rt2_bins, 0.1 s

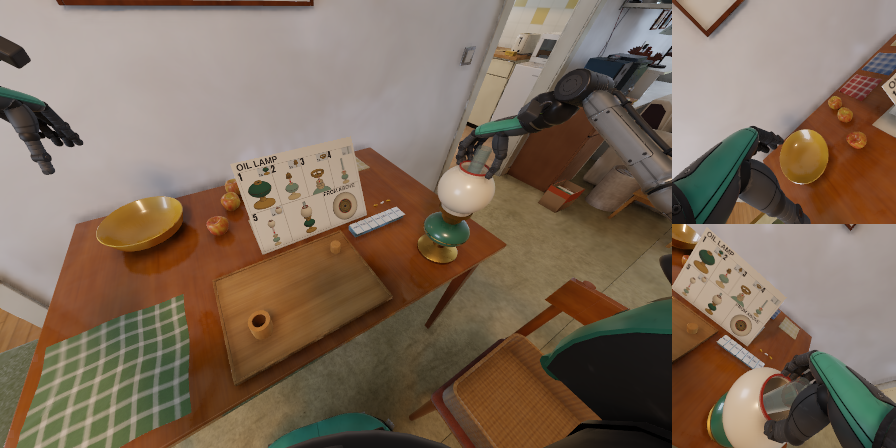R 522 -500 325, -1 0 -100, 96 27 -1, 64, tips 15 7 124, 21 86 125, 4 86 125, -12 80 121, -28 82 109. L 655 381 400, 0 0 -100, -100 -9 0, 96, tips 15 12 123, 21 -106 124, 4 -106 125, -13 -107 122, -28 -104 102. Base. Head -15 41. Camera 106 -22 628, 69 -20 -70, -26 -97 1

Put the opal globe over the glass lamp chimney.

0 128 128 126 128 128 128 125 128 128 128 128 128 128 128 128 128 128 128 128 128 128 128 128 128 128 128 128 128 0 128 128 128 128 128 128 128 128 128 128 128 128 128 128 128 128 128 128 128 128
